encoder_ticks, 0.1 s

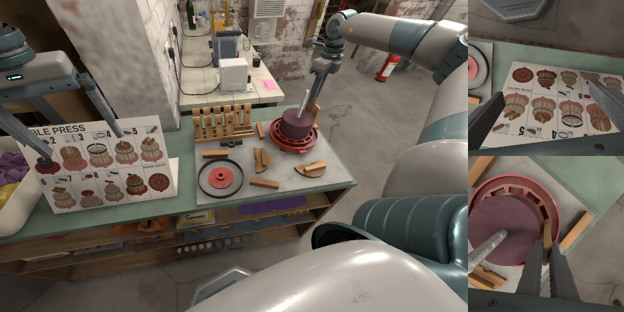R joints 116 69 -120 77 -80 87 -9, 580 -634 195, 0 0 -100, 24 -97 0, 11. L joints 112 35 -88 111 -68 97 -103, 520 143 334, 0 0 -100, 0 100 0, 128. Torso joints 668. Base. Camera 125 -36 609, 58 -28 -76, -44 -90 0
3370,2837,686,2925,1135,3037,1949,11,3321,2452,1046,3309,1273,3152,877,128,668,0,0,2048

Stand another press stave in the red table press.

3365,2839,686,2927,1134,3031,1950,0,3320,2452,1046,3309,1273,3152,877,128,668,0,0,2048
